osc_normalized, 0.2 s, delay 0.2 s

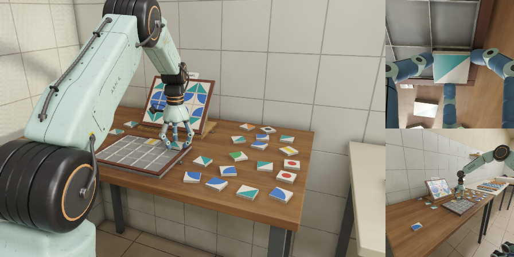R 519 270 32, 0 0 -100, 98 -19 0, 51, tips 0 -32 146, 33 19 147, -27 15 146. Base. Camera -171 -405 471, 70 61 -37, 65 -76 -1

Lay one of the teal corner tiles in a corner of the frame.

[0.000, 0.000, 0.000, 0.000, 0.000, 0.000, 0.24, 0.000, -0.032, 0.006, 0.032, 0.025, 0.006, -0.026, 0.013, 0.006, 0.000, 0.000, 0.000]
